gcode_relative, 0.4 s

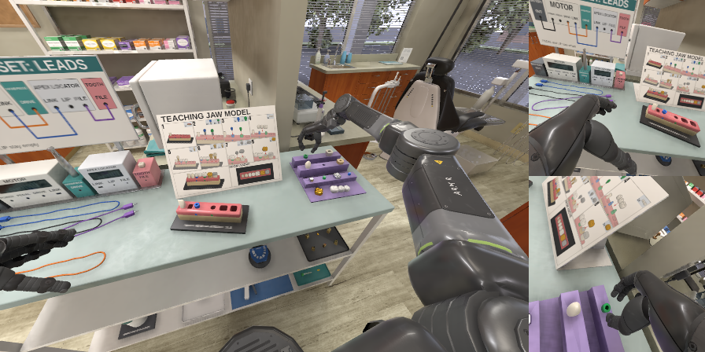R 633 -442 95, 0 0 -100, 81 59 0, 30, tips 15 25 124, 24 69 126, 7 69 125, -10 40 66, -21 39 60. L 357 266 172, 18 -68 -71, -97 -26 0, 96, tips 15 12 123, 21 -106 124, 4 -106 125, -13 -107 122, -28 -104 102. Base. Head -21 39. Camera 91 -30 511, 70 -27 -66, -35 -94 1

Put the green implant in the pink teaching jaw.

T1 G91 G1 X0.3 Y0.1 Z-14.8 A0.1 B0.2 C0.1 S29.8
